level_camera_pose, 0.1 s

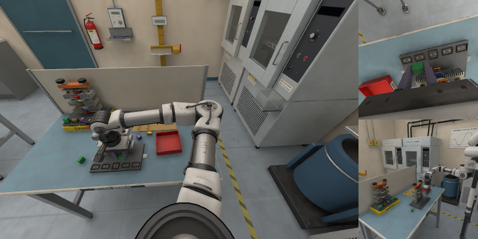R -264 541 320, -1 100 1, -100 -1 -6, 29. Base. Camera 645, 0 69 72, 100 0 0
R434635330499600501400499494029 B500500500

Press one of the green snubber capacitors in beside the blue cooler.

R434642330499600501400499494017
